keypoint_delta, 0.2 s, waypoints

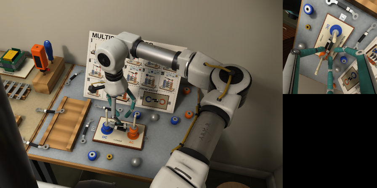R -12 768 573, 14 99 -9, 24 5 97, 30, tips 0 -24 199, 16 11 199, -16 11 199. Base. Camera 870, 6 74 67, 100 -9 0

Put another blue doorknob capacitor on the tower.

R496448492477503478514501528t500486500i515508501m485507500 B500500500
